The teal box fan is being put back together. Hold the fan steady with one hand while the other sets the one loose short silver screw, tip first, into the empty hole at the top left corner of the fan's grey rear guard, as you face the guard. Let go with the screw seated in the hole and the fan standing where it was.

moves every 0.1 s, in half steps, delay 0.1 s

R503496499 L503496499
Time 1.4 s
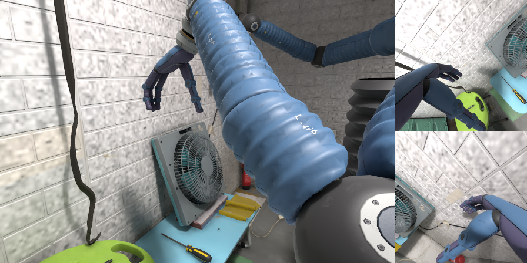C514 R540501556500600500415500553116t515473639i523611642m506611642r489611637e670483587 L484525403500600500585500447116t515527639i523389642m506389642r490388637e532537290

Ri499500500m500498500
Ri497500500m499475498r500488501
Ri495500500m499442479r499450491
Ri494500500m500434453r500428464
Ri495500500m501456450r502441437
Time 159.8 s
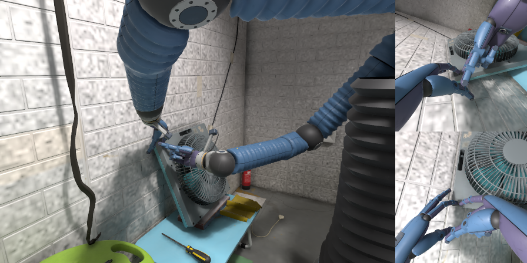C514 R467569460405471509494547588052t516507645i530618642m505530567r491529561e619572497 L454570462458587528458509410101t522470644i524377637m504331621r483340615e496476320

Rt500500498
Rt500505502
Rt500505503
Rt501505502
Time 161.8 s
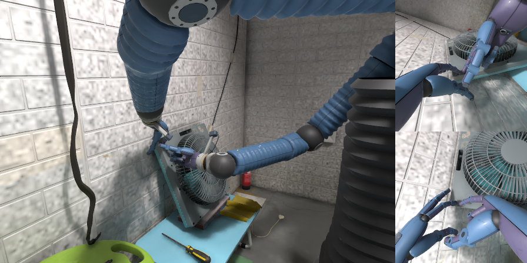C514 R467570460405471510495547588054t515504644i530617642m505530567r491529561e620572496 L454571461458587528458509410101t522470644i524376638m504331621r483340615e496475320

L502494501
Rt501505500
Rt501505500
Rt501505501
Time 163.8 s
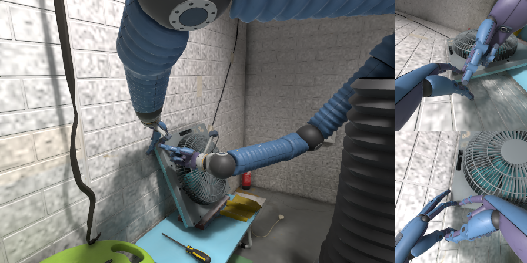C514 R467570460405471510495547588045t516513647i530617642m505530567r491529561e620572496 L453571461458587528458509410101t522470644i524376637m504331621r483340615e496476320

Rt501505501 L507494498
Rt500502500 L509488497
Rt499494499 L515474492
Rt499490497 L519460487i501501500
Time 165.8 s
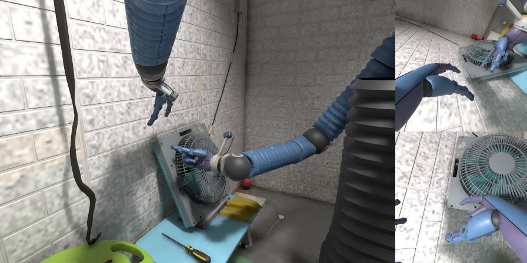C514 R478570456405471509494547588047t516512647i530618642m505530567r491529561e627576498 L460540442458587528458509410101t522470644i524376637m504331621r483340615e505462295

Rt505504501i500503499m500500501
Rt533523496i500513494m500495519r500497508
Rt556548480i499528483m499524566r499504547
Rt553568459i498532478m499594574r495558578
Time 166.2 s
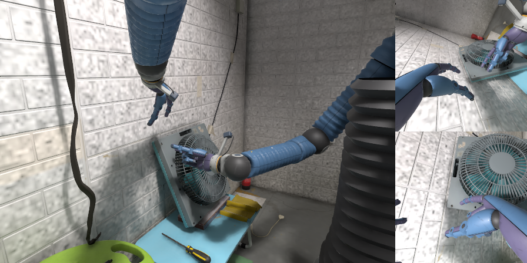C514 R478570456405471509494547588038t529522648i530623640m505528573r491527563e627576498 L460540442458587528458509410101t522470644i524376637m504331621r483340615e505462295

Rt518573446i497522482m499636529r492622550
Rt493553458i498510491m500605487r492619503
Rt480530478i500508492m500545477r496566476
Rt492507496i500497503m500507494
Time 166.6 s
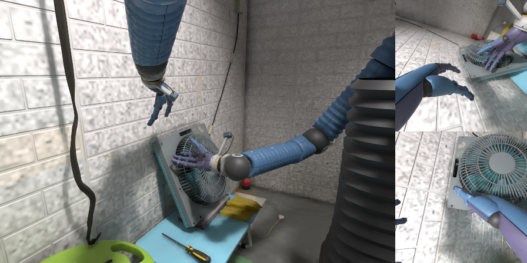C514 R478570456405471509494547588032t576608591i527655617m504655633r483637633e627576498 L460540442458587528458509410101t522470644i524376637m504331621r483340615e505462295

Rt498494507i497444525m500474514r501491506
Rt497481519i494388503m500404515r504431521
Rt485470524i493391447m501374465r508381486
Rt471468521i495442429m501409423r507396435
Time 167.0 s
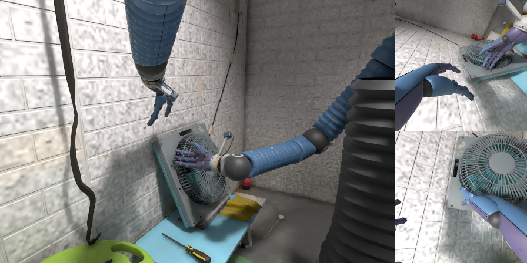C514 R478570456405471509494547588000t566609595i524591639m504621645r484630635e627576498 L460540442458587528458509410101t522470644i524376637m504331621r483340615e505462295

Rt479477514r505451428
Rt486492502
Rt497497499i501501496m500502496
Rt498499498m500501498r500500497
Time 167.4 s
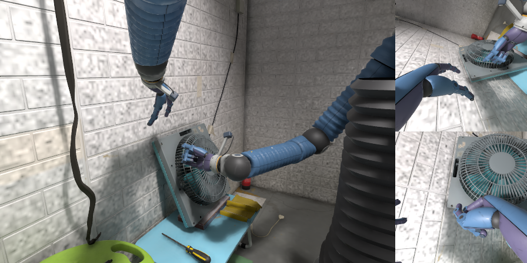C514 R478570456405471509494547588000t541578616i519533571m505530569r491527568e627576498 L460540442458587528458509410101t522470644i524376637m504331621r483340615e505462295

Rt492468524
Rt491468524i501501497
Rt488465520
Rt485461511
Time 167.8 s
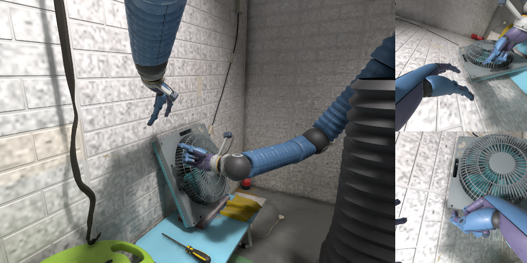C514 R478570456405471509494547588000t538561629i519533570m505531568r491527565e627576498 L460540442458587528458509410101t522470644i524376637m504331621r483340615e505462295

Rt488460507
Rt491459502
Rt495464496
Rt497473495
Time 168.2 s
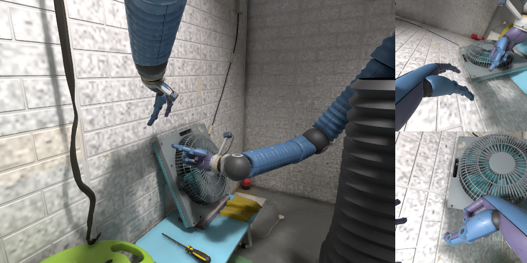C514 R478570456405471509494547588006t521511645i520534567m505531568r491527565e627576498 L460540442458587528458509410101t522470644i524376637m504331621r483340615e505462295

Rt498484496
Rt499492498
Rt499494498
hold
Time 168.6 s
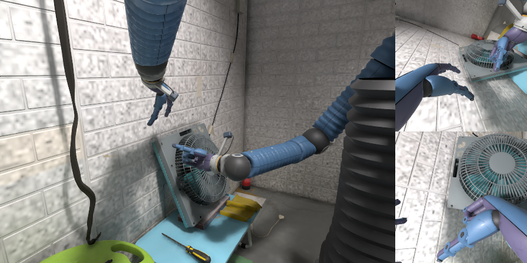C514 R478570456405471509494547588041t517476640i520534567m505531568r491527565e627576498 L460540442458587528458509410101t522470644i524376637m504331621r483340615e505462295

hold
R518498495
R537502489
R559514485
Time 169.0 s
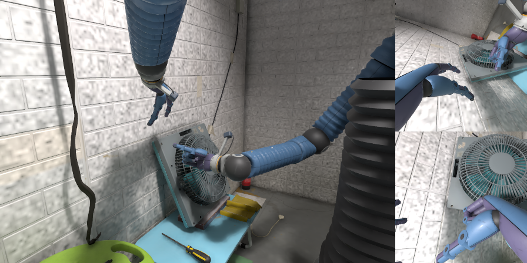C514 R479570456405471509494547588045t516473639i520534567m505531568r491527565e628577499 L460540442458587528458509410101t522470644i524376637m504331621r483340615e505461295

R577524489498500499500
R586540500497500497500
R584554512497500497500
R576564524497500497500 L502496501
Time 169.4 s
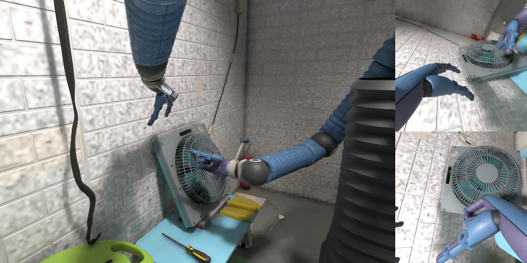C514 R494576454404473509495549587045t516472639i520534567m505531568r491527565e640581501 L460539442458587528458509410101t522470644i524376637m504331621r483340615e505462295

R567568532497500495500
R561570540497500495500
R555574545496500494500
R547576549496500494500
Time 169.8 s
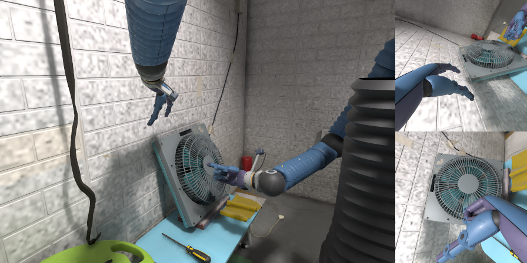C514 R509592460403477510497550586045t516472639i520534567m505531568r491527565e655584506 L460539442458587528458509410101t522470644i524376637m504331621r483340615e505462295

R542578551497500495500e540496527
R535578553497500495500
R530578558497500495500
R519578559497500497500
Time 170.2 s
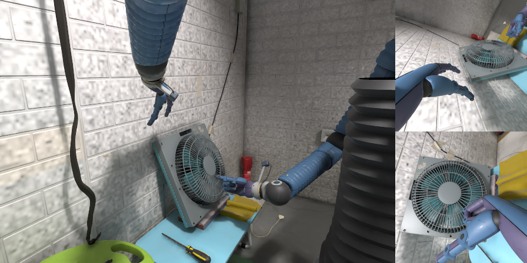C514 R518609471402481510498553585045t516472639i520534567m505531568r491527565e664584512 L460539442458587528458509410101t522470644i524376637m504331621r483340615e505462295

R511576558
R505566550499500497500
R501552542
R496534532
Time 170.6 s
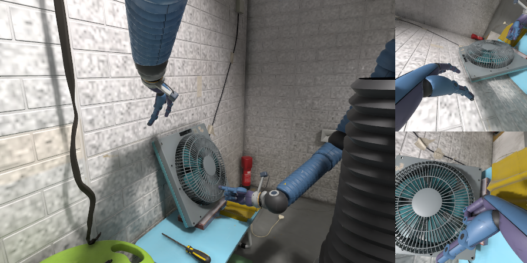C514 R521626483402482510499554584045t516472639i520534567m505531568r491527565e668583515 L460540442458587528458509410101t522470644i524376637m504331621r483340615e505462295

R495522522
R499510510
hold
hold
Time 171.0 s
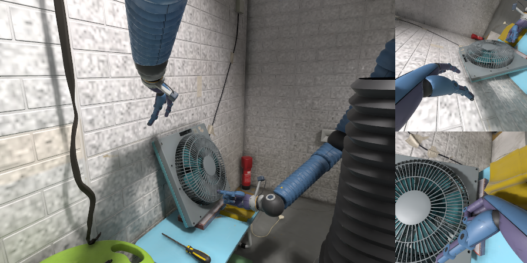C514 R520632488402483510499554584045t516472639i520534567m505531568r491527565e667583515 L460540442458587528458509410101t522470644i524376637m504331621r483340615e505462295

hold
hold
hold
R500496500
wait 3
R497496501
R495496503
R492496506
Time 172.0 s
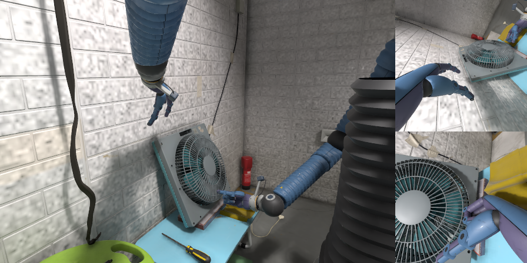C514 R519632488402483510500554584045t516472639i520534567m505531568r491527565e667583515 L460539442458587528458509410101t522470644i524376637m504331621r483340615e505462295

R492496506
R492496506
R492498506
R489496507
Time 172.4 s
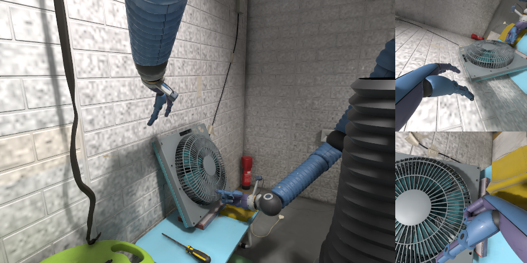C514 R518632489402483510500554584045t516472639i520534567m505531568r491527565e666583515 L460540442458587528458509410101t522470644i524376637m504331621r483340615e505462295

R489496507
R492494506
R492494506
R489494507
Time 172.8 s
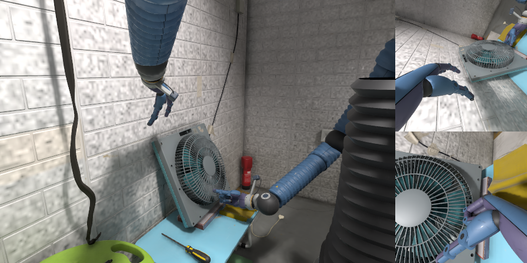C514 R516632490402483511500554584045t516472639i520534567m505531567r491527565e664583515 L460540442458587528458509410101t522470644i524376637m504331621r483340615e505462295

R489492509
R486492510m500500501
R484492510
R486490510
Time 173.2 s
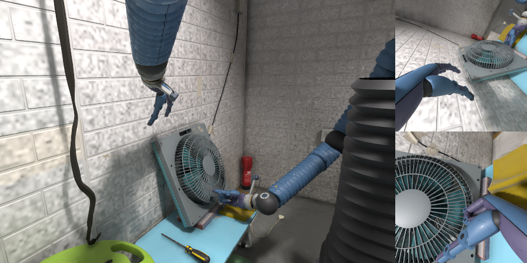C514 R515632491402484511501555584044t516472639i520533567m505530566r491527565e664583515 L460539442458587528458509410101t522470644i524376637m504331621r483340615e505462295

hold
hold
hold
hold
R487490508
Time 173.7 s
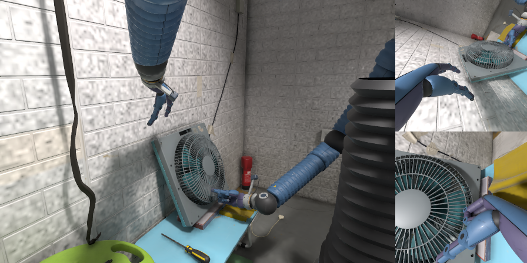C514 R514632491402484512501555584044t516472639i520533567m506530567r491527565e663583515 L460539442458587528458509410101t522470644i524376637m504331621r483340615e505462295

R484492510
R484492512
R484492512
R484492512
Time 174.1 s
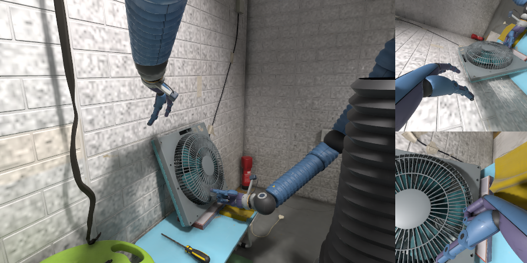C514 R513632492402484512501555584044t516472639i520534567m506530567r491527565e662582515 L460539442458587528458509410101t522470644i524376637m504331621r483340615e505462295

R484492510
hold
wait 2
R497490503
R503490499e495496509
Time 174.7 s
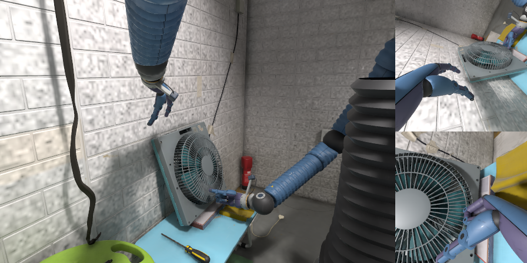C514 R512633493402484512501555584044t516472638i520533567m506530567r491527565e661582514 L460539442458587528458509410101t522470644i524376637m504331621r483340615e505462295

R513488494
R526484490
R548474482
R566460477
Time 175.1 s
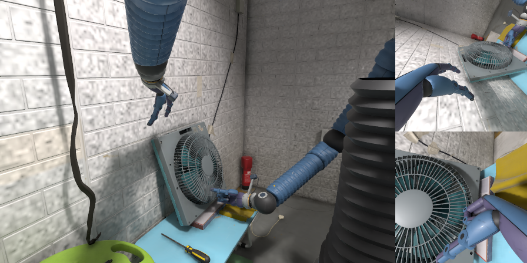C514 R514631491402483511500554584045t516472639i520534567m505531567r491527565e663582516 L460540442458587528458509410101t522470644i524376637m504331621r483340615e505462295

R581446476
R587436478
R582436480
R570442485
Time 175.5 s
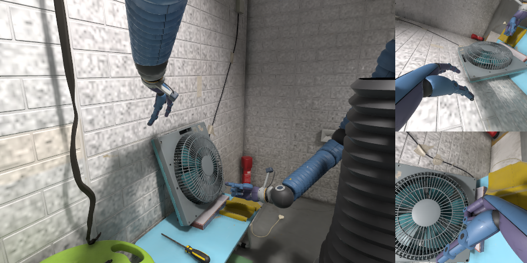C514 R530621486402484511500554584045t516472639i520534567m505531567r491527565e677581521 L460539442458587528458509410101t522470644i524376637m504331621r483340615e505462295

R551454491e534490519
R533468496e518492514
R516482497
hold
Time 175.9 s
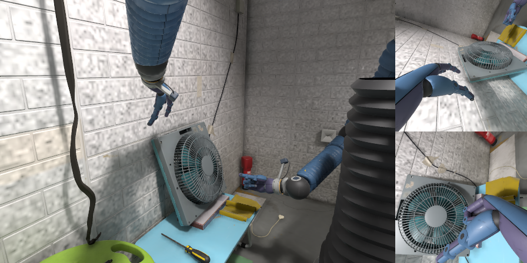C514 R542612484402484510500554584045t516472638i520534567m505531567r491527565e686579526 L460539442458587528458509410101t522470644i524376637m504331621r483340615e505462295

hold
hold
hold
hold
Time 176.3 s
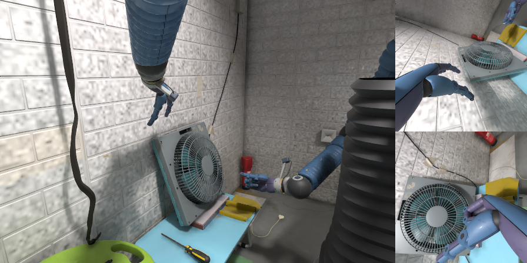C514 R542611484402483510500554584045t516472638i520534567m505531567r491527565e686579526 L460540442458587528458509410101t522470644i524376637m504331621r483340615e505462295

hold
hold
hold
hold
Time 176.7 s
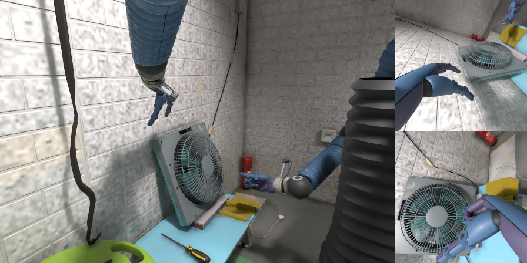C514 R542611484402483510500554584045t516472638i520534567m505531567r491527565e686579526 L460540442458587528458509410101t522470644i524376637m504331621r483340615e505462295

done
